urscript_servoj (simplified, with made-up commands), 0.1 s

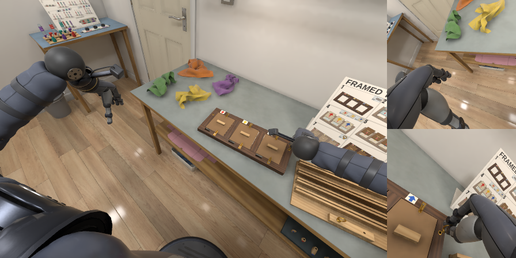R joints 74 41 -100 95 18 -68 97, 641 -234 58, 25 -11 -96, 91 -30 28, 0, tips 14 41 124, 23 49 125, 6 53 125, -10 43 56, -22 42 51. L joints 1 74 16 123 63 -95 48, 422 435 227, -14 -6 -99, -90 -40 15, 96, tips 15 12 123, 21 -106 124, 4 -106 125, -13 -107 122, -28 -104 102. Torso joints 663. Base. Camera 123 26 611, 62 23 -75, 35 -94 0
right: servoj([1.2844, 0.7209, -1.7517, 1.6554, 0.3177, -1.1929, 1.6890])
right: rq_move(255)
right: set_thumb([0.014, 0.041, 0.124])
right: set_index([0.023, 0.049, 0.125])
right: set_middle([0.006, 0.053, 0.125])
right: set_ring([-0.010, 0.043, 0.056])
right: set_little([-0.022, 0.042, 0.051])
left: servoj([0.0220, 1.2902, 0.2758, 2.1403, 1.0922, -1.6558, 0.8345])
left: rq_move(0)
left: set_thumb([0.015, 0.012, 0.123])
left: set_index([0.021, -0.106, 0.124])
left: set_middle([0.004, -0.106, 0.125])
left: set_ring([-0.013, -0.107, 0.122])
left: set_little([-0.028, -0.104, 0.102])
set_torso([0.663])
set_base([0.000, 0.000, 0.0000])

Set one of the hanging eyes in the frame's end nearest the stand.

right: servoj([1.2772, 0.6466, -1.7331, 1.5971, 0.3726, -1.3348, 1.7300])
right: set_thumb([0.019, 0.056, 0.119])
right: set_index([0.022, 0.045, 0.123])
right: set_middle([0.005, 0.047, 0.123])
left: servoj([0.0221, 1.2907, 0.2776, 2.1439, 1.0928, -1.6585, 0.8368])
set_base([0.000, 0.000, -0.0001])
